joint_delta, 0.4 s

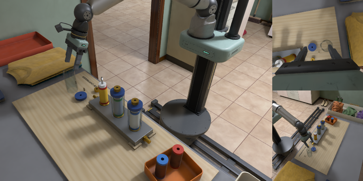R joints 18 61 13 47 -10 48 -5, 817 -165 184, 41 -3 -91, -8 -100 0, 72. Torso joints 580. Base. Camera 1173 619 688, -54 -56 -63, -73 69 1

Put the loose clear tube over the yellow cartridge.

R525554506441504496461500 B500500500
